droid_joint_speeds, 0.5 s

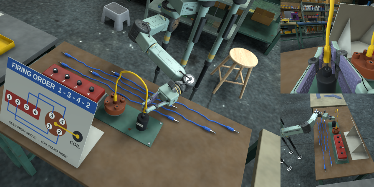R joints -28 106 -104 92 21 -98 -75, 622 597 1008, 95 30 -6, 30 -96 0, 14. Torso joints 593. Base. Camera 940 1063 1742, -33 -56 -76, -92 36 13

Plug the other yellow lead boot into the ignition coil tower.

[-0.03, -0.06, -0.08, -0.01, -0.05, 0.00, 0.08, 1.00, -0.001, 0.000, -0.001, 0.000]
